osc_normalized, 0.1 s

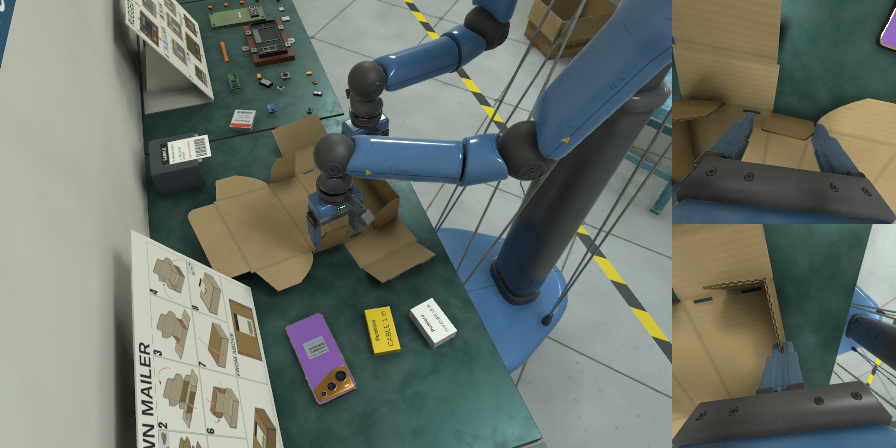R 384 -106 61, -1 0 -100, -96 -27 1, 3. L 500 77 58, 2 0 -100, 96 27 1, 81. Base. Camera 627 662 870, -13 -59 -80, -97 24 -2

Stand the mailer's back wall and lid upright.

[0.000, 0.000, 0.000, 0.000, 0.000, 0.000, 0.99, -0.055, -0.017, 0.041, 0.000, 0.000, 0.000, -0.70, 0.000, 0.000, 0.000]
